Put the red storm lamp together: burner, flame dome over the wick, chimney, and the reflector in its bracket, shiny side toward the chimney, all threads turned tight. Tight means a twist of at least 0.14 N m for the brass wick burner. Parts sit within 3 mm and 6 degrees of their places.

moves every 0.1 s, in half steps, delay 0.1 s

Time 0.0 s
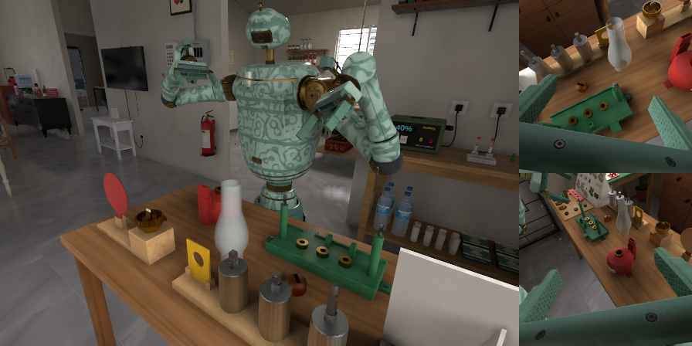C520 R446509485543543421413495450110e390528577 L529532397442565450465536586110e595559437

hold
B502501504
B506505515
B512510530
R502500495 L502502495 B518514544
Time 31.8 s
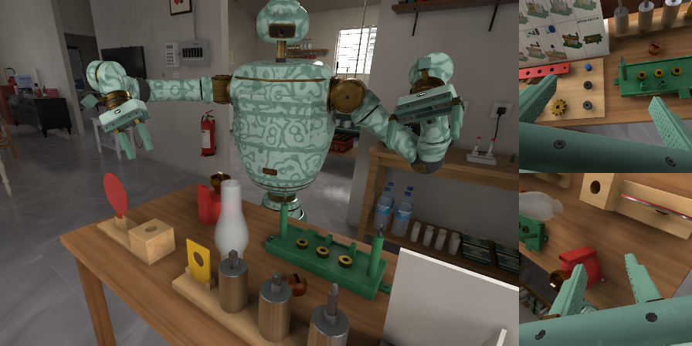C520 R416551412544585469410541485046e385516501 L582532382465565432436536568110e629559443

R422482487443428513500
R426482487443434513500
R439490488449446513500
R457502488459460512500
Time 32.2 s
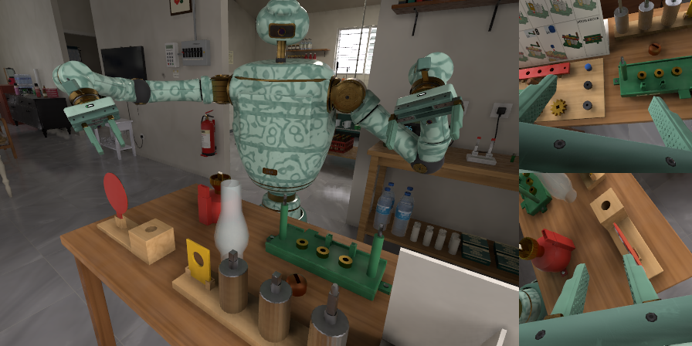C520 R400548409555575462430516431042e386517500 L582532382465565432436536568110e629559443

R481520488475474508500
R499530490488486505500
R503524494494496503500
hold
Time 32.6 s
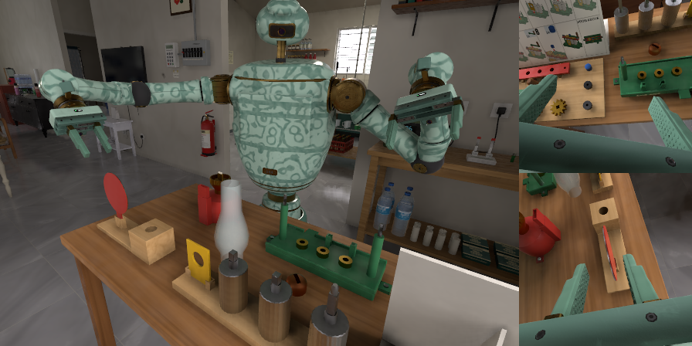C520 R396552407558571460442501418042e386520498 L582532382465565432436536568110e629559443

hold
hold
hold
L498500498
L489502495502502504500
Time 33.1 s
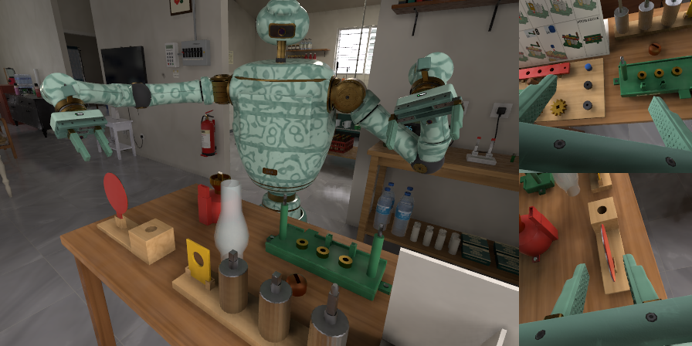C520 R396553406558571459442500419042e386520498 L582532382465565432436536568110e629558443

L481506490505502508500
L470510483507504509500
L460512478509504511500
L449516472511506513500
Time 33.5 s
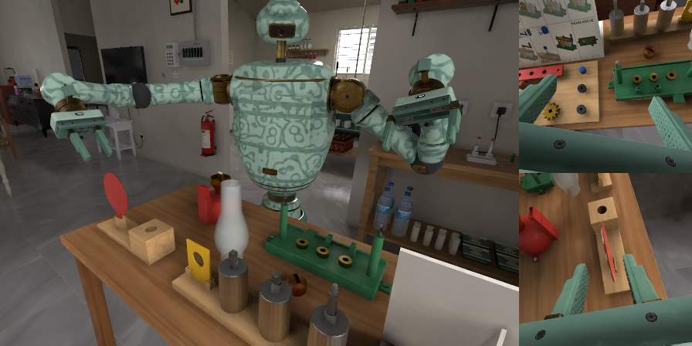C520 R396553406558571459442500419042e386520498 L577534378460565436435529570110e627558440

L439520469513506515500
L431524468516506517500
L423528467517506514500
L417532467517504512500
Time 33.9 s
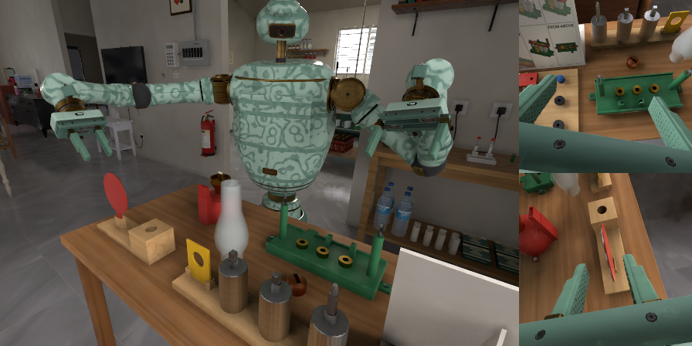C520 R396553406557571459442500419042e386520498 L563539372450567445436514576110e623557432

L415538468517504510500e470496461
L415542470515504509500e472492462
L417546471515502507500e474488462
L419550473512500503500e473486464
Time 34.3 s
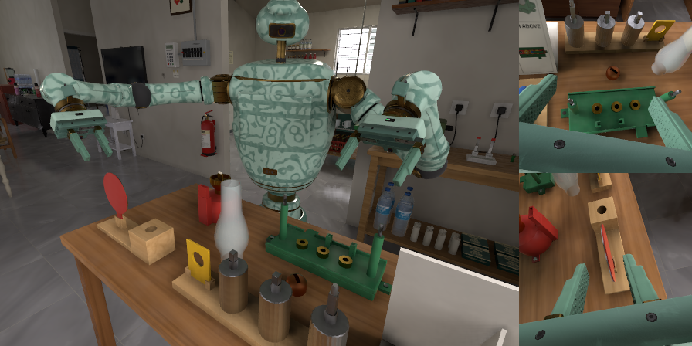C520 R396553406557571459442500419042e386520498 L545548364445570455438501578110e617555423

L426554477510500499500e475484466
L436556480508498497500e477484468
L448556481508498495500e481482472
L456552482505498493500e484480475
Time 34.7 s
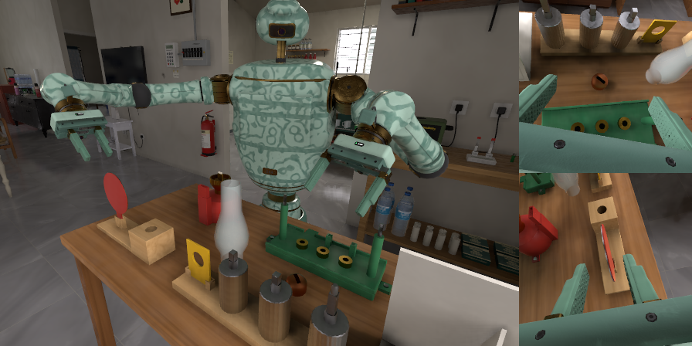C520 R396553406558571459442500419042e386520498 L530560359446575461437496578110e612552416

L464548483501498494500e486482479
L475544486499498494500e490484483
L483540488499498494500e493486487
L489530491499498494500e493488489
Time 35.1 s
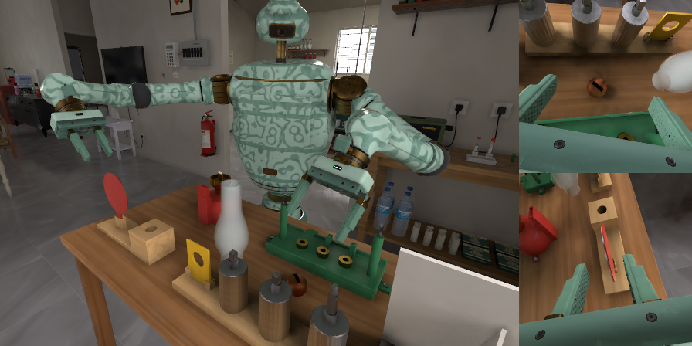C520 R396553406558571459442500419042e386520498 L523570355451578462436498577110e609548411

L493522495500498496500e495490492
L498514496e498494496
Le500498498
L500500500
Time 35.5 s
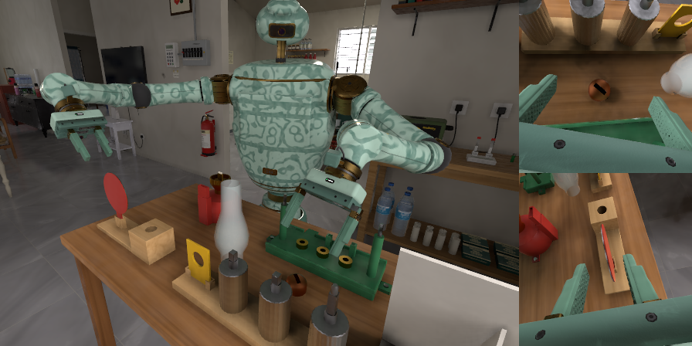C520 R396553406558571459442500419042e386520498 L522575354454580461435499576110e609547410

hold
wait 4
L500498502
hold
hold
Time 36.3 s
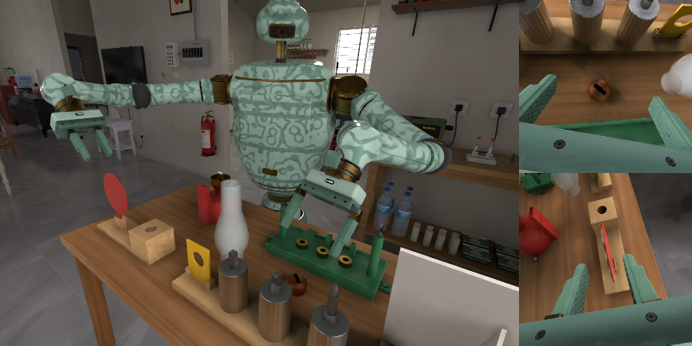C520 R396553406558571459442500419042e386520498 L521575354453579461435499576110e609547410

L498520496500500498483
L493542493500500498463
L489558491
L489562489498500500488
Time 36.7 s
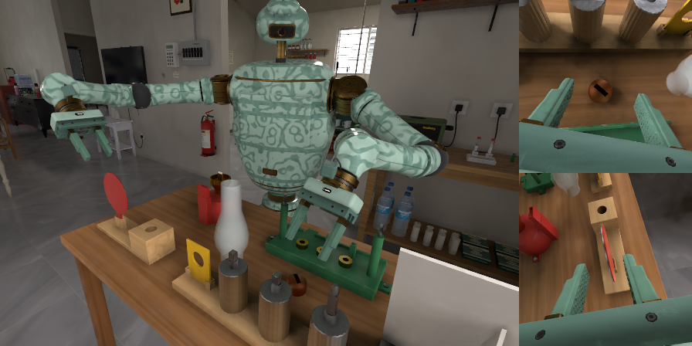C520 R396553406558571459442500419042e386520498 L520583353454580461435500576073e606550411

L489556489
L489548489500498502495
L489540489
L489530491500500500500
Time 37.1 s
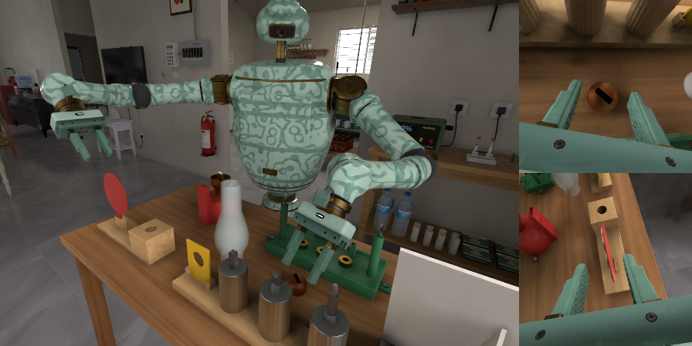C520 R396553406558571459442500419042e386520498 L517594350454580461435499576056e603555412

L493516495
hold
hold
hold
L500500502
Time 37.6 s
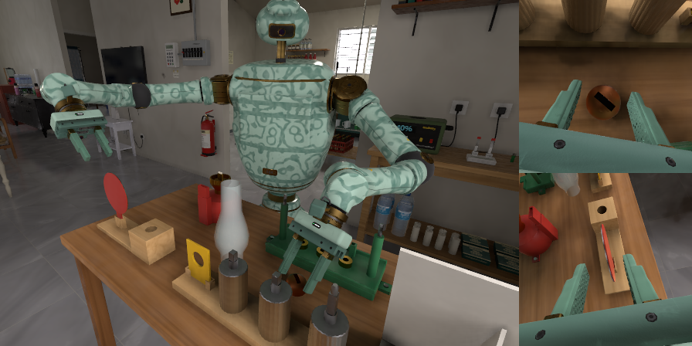C520 R396553406558571459442500419042e386520498 L517596349454580461435500576056e601556412

L500502502498500500479
hold
L502498500500500500500
hold
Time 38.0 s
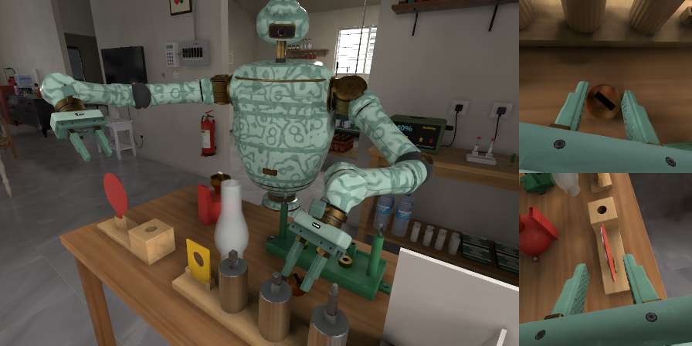C520 R396553406558571459442500419042e386520498 L517596349454579461435500576041e601556412

hold
L500500500500500500492
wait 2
L500498502
L500494502
L500470504
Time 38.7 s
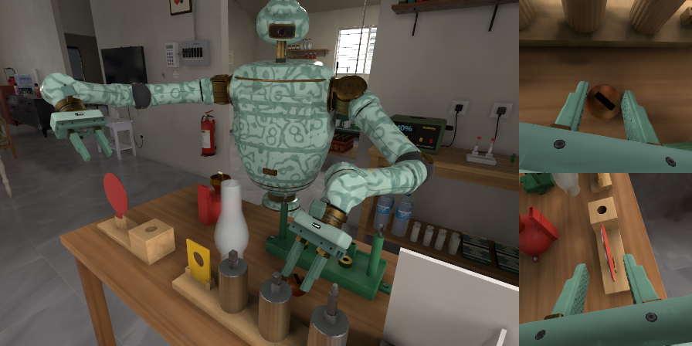C520 R396553406558571459442500419042e386520498 L517596349454580461435500576041e601556412

L497442508500498500500
L484420526502492500500
L474408545502488498500
L467404557504484496500
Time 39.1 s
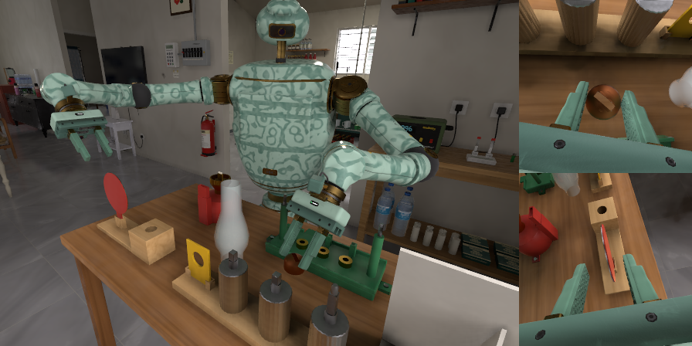C520 R396553406558571459442500419042e386520498 L513581354456580459431500573041e601551409

L464404564504482498500
L460406566504482498500
L460408566504482498500
L458410568502482498500
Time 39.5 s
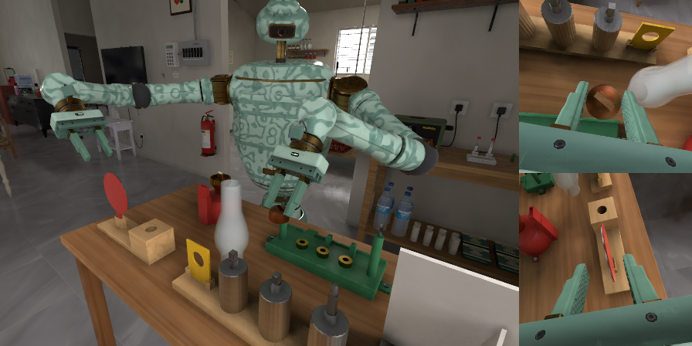C520 R396553406558571459442500419042e386520498 L505560368463581455422499563041e592543401

L456414572502480498500
L453424579502478498500
L448436585502476498500
L442458592502474498500
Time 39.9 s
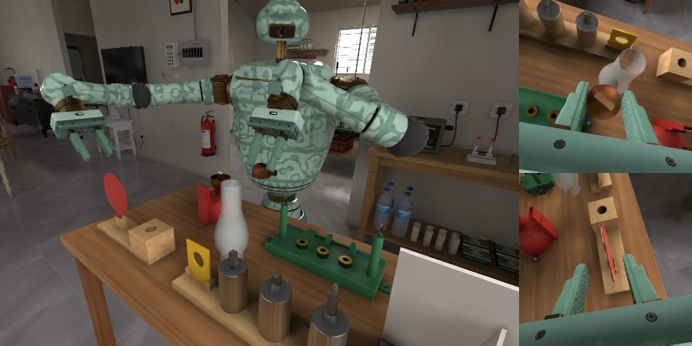C520 R396553406558571459442500419042e386520498 L495544384471582450413499550041e576526394

L441480598500472498500
L440508596498472498500e386416510
L442532594498472500500e384440525
L444548591498474502500e385458535
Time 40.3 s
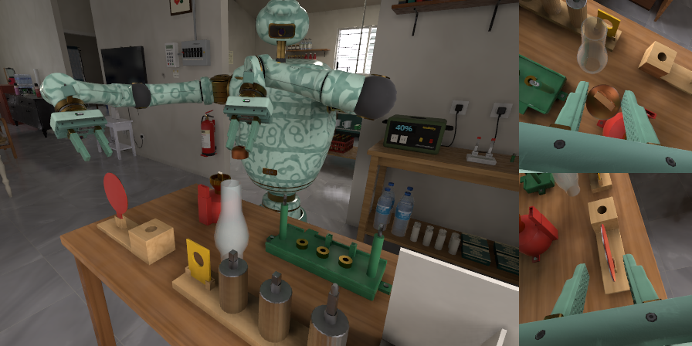C520 R396553406558571459442500419042e386520498 L482545404483581444405501531041e552508395

L448554587498474502500e388466544
L453556577498478502500e396484550
L460554564498482502500e416502546
L476552540498490502500e448522529
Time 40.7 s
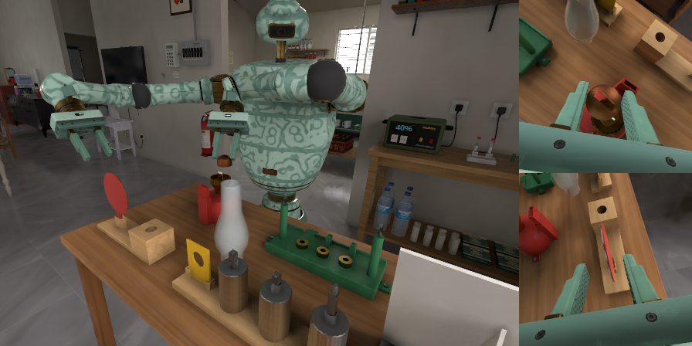C520 R396553406558571459442500419042e386520498 L471557420492580440401500515041e530503405

L490546519
L499528506
hold
L502500502
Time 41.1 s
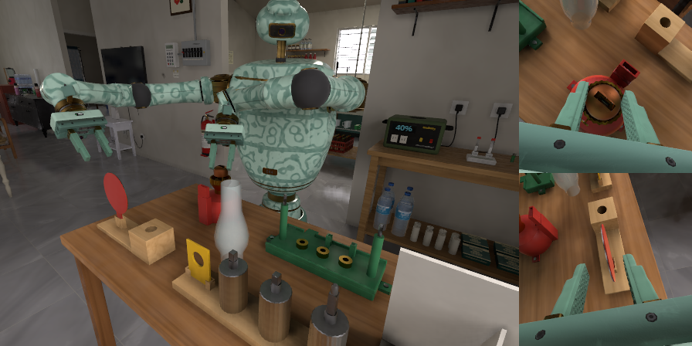C520 R396553406558571459442500419042e386520498 L470564423492579440401500513041e527508407

hold
L500500500500498500500
L498502498
L498506498
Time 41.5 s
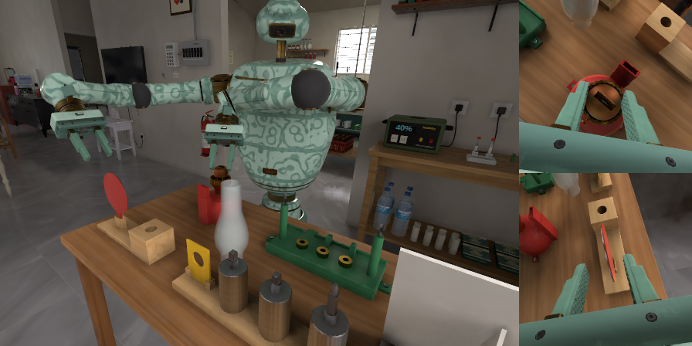C520 R396553406558571459442500419042e386520498 L470564423492579440401500512041e526508407

L500510498
L500510500
L500510500
L500510502
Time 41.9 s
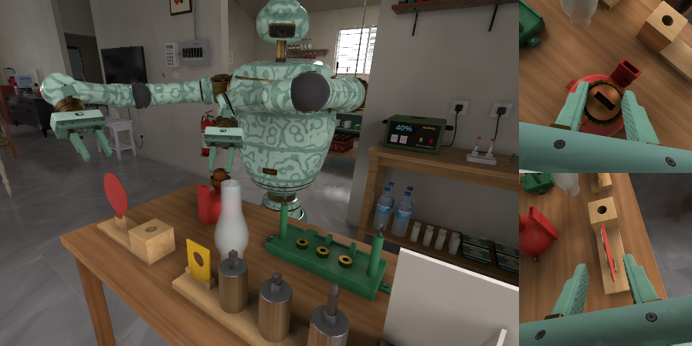C520 R396553406558571459442500419042e386520498 L470566422492579440401500512041e526510407

L500510500
L500510500
L502512502
L502510502
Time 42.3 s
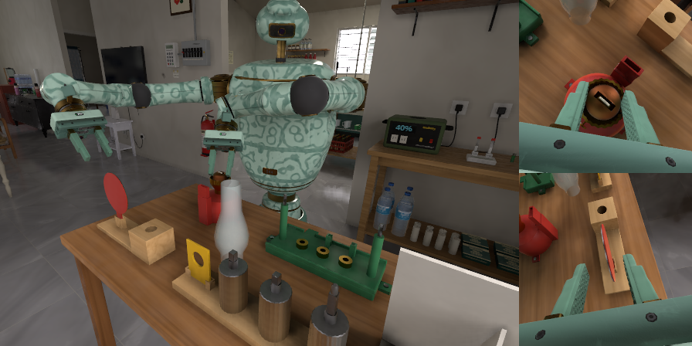C520 R396553406558571459442500419042e386520498 L470569422492579440401500512041e526512407

L500498500
hold
L502500500
L502500502
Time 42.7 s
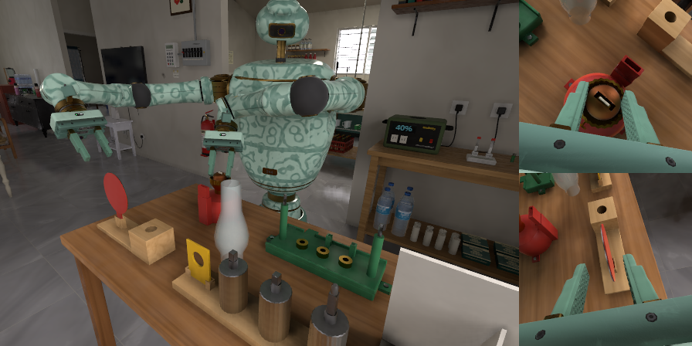C520 R396553406558571459442500419042e386520498 L469569422492579440401500512041e526511407

hold
hold
L500498502500500500516
L500496502
hold
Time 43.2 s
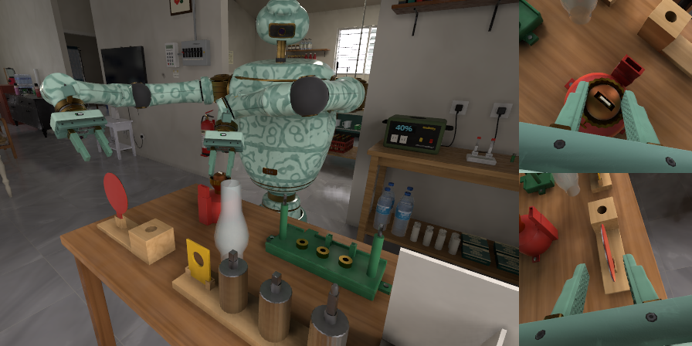C520 R396553406558571459442500419042e386520498 L470569422492579440401500512056e526511407

L502496500
L502498500
hold
hold
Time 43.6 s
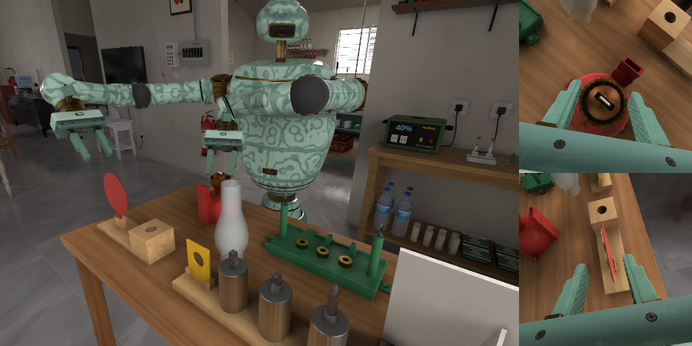C520 R396553406558571459442500419042e386520498 L470568422492579440401500512057e526511407

L503474508500500500503
L505450510500500500506
L510442497500506500500
L518448476498512500504
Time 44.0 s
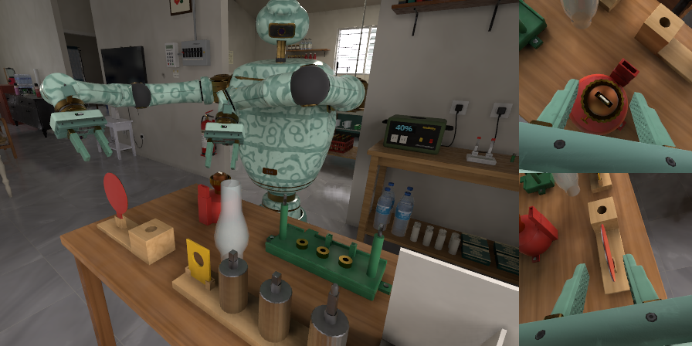C520 R396553407558570459442500419042e386520498 L471560423491579440401500514063e527504407

L529456443496522502500e574514455
L539462418496528504505e605548442
L545466403494532505500e625570444
L547464399490534505505e631578460
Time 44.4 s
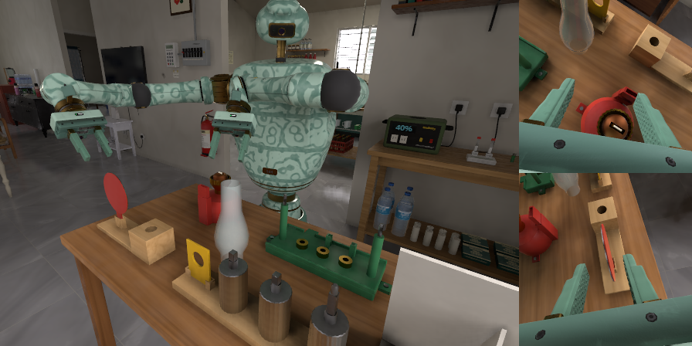C520 R396553406558571459442500419042e386520498 L478551407478577441406498533072e548511396

L547464397488534505500e629580478
L547466399486532505503e622572493
L538478412486526503500e599558503
L528492427488520503500
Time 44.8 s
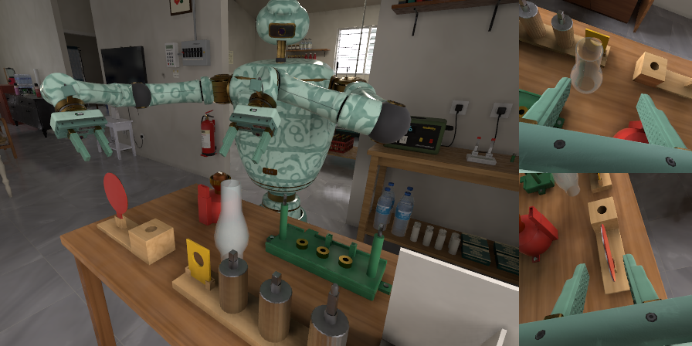C520 R397553406558571459442500419042e386520499 L487545387462572442416499554080e573526394

L511512449492512503500
L501526470
L497520488498502500500
hold
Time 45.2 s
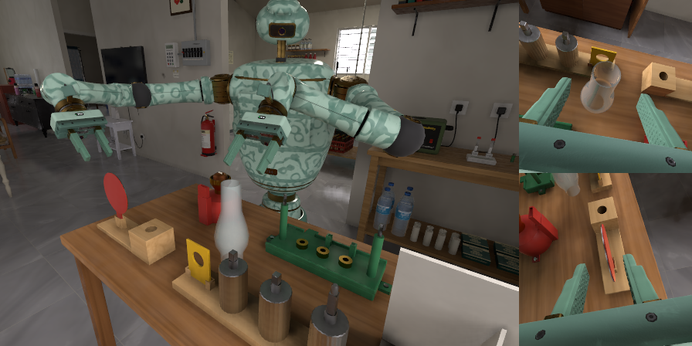C520 R396553406558571459442500419042e386520498 L489549379458570442419500558080e579532395

hold
hold
L491520487500500502496
L482542474500500502490
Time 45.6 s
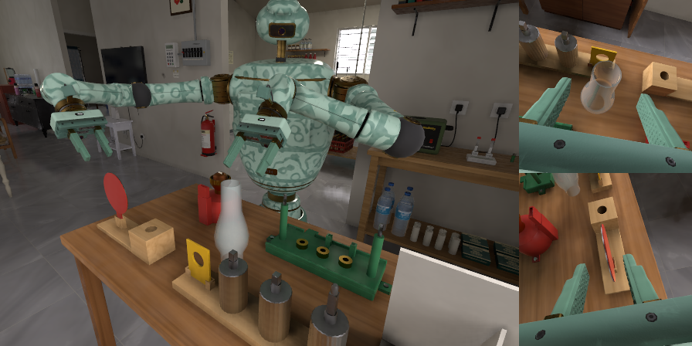C520 R396553406558571459442500419042e386520498 L488550378458569441419500559076e579533396

L477554468
L477552468500500500495
L479544472
L484536477
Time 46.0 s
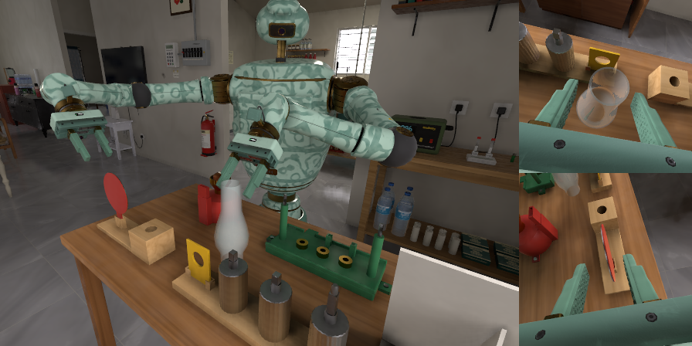C520 R396553406558571459442500419042e386520498 L483561371458570442419500558065e576539397

L491520487
hold
L500500502
hold
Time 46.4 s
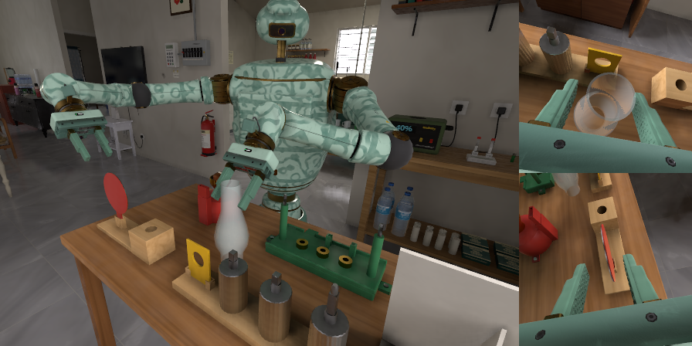C520 R396553406558571459442500419042e386520498 L482564369458569442419500559065e576541398

L500498500500500500473
L500498500
hold
hold
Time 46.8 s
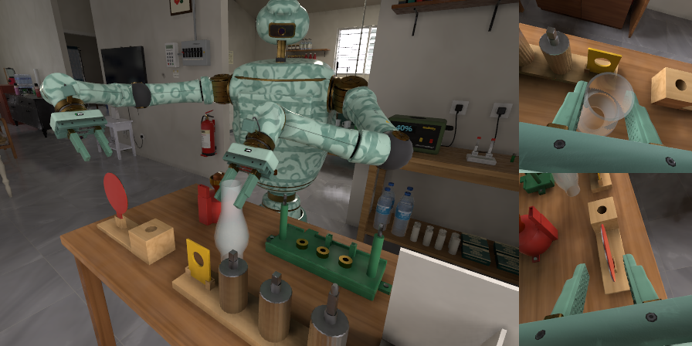C520 R396553406558571459442500419042e386520498 L482564369458569441419500559044e576540398

hold
L500500502500500500492
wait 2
L500470504
L499440510500502500500
L493420529500510498500
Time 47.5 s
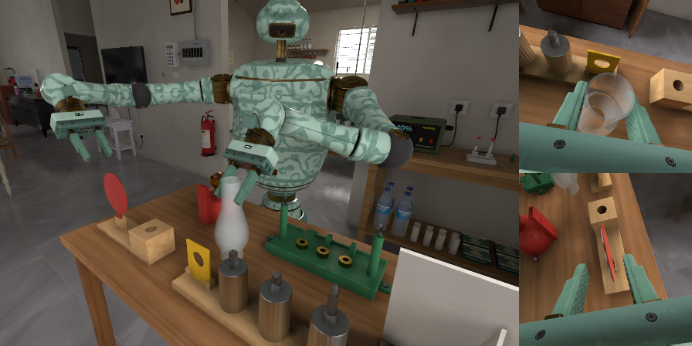C520 R396553406558571459442500419042e386520498 L482558370458569442419500559044e575537397

L487414551500518496500
L482414568499526494500
L479418578499530494500
L478424586499532494500
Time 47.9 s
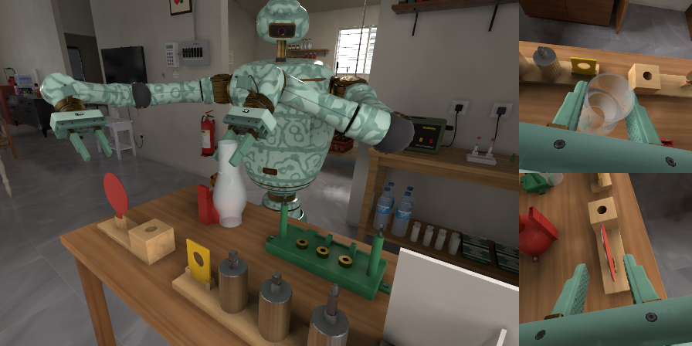C520 R396553406558571459442500419042e386520498 L478540383451571449431503572044e571526394

L476428591499534494500
L475438597498536496500
L473448603496538498500e460468502
L472462609494542499500
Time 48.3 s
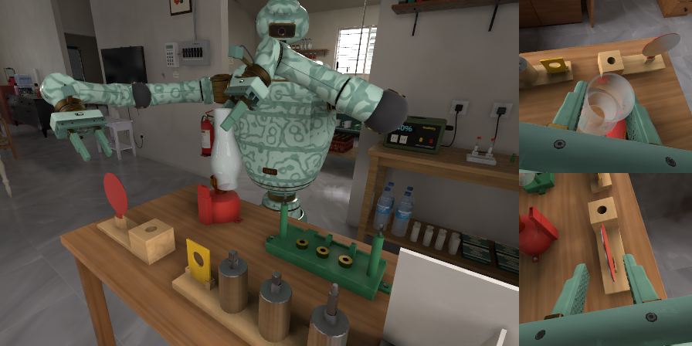C520 R396553406558571459442500419042e386520498 L472527403442572462452507587044e563516393

L472474611492542501500
L475488603492538503500
L480500586494532503500
L487518555496522502500
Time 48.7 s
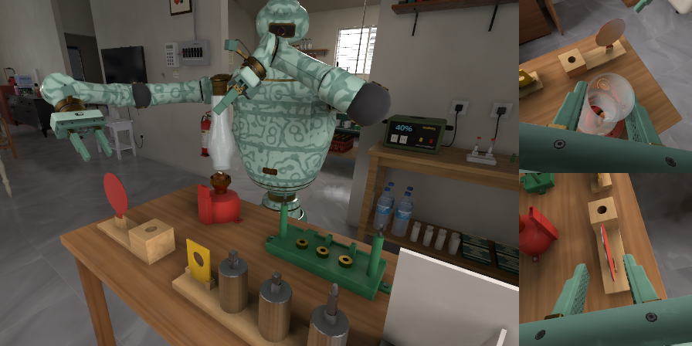C520 R396553406558571459442500419042e386520498 L467524425432569476477512597044e554514395

L493528529498512502500
L497520510
L500506502
hold
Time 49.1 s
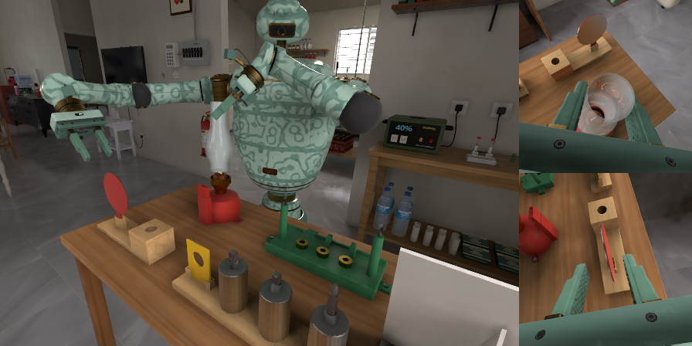C520 R396553406558571459442500419042e386520498 L466528428430569479482512598044e553519395

L502500502
hold
L500504502500500498500
L500508502
L500510502500500496500e494508501
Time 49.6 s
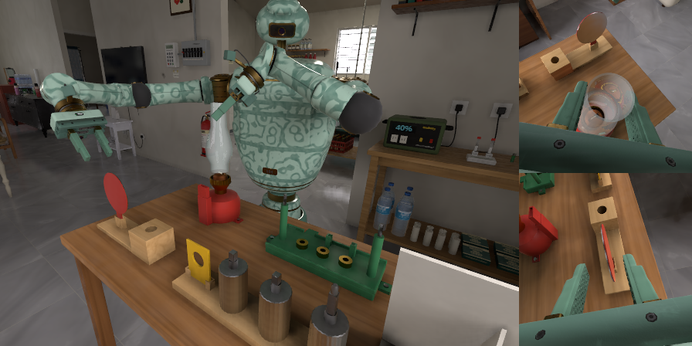C520 R396553406558571459442500419042e386520498 L466529428431569479482512598044e553519395

L500512500
L500510500
L502508500
L502510500
